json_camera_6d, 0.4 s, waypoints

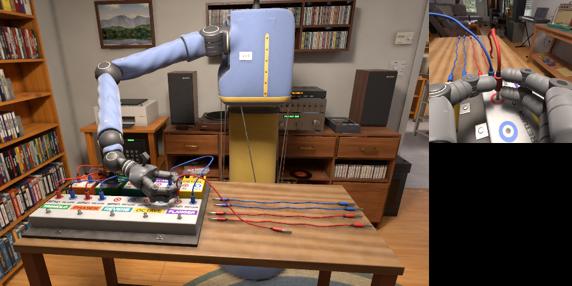R -128 161 871, 89 36 -27, -39 33 -86, 6, tips 0 -18 159, 15 10 160, -15 11 161. Base. Camera 537, -1 -95 -33
{"arm": {"position": [-0.128, 0.161, 0.871], "rotation": [0.221, -0.874, -0.432, -0.393, 0.326, -0.860], "gripper": 0.006, "thumb": [0.000, -0.018, 0.159], "index": [0.015, 0.010, 0.160], "middle": [-0.015, 0.011, 0.161]}, "base": [0.000, 0.000, 0.000]}

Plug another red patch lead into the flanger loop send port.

{"arm": {"position": [-0.127, 0.176, 0.876], "rotation": [0.221, -0.874, -0.432, -0.393, 0.326, -0.860], "gripper": 0.000, "thumb": [0.000, -0.003, 0.150], "index": [0.015, -0.002, 0.154], "middle": [-0.015, -0.003, 0.153]}, "base": [0.000, 0.000, 0.000]}
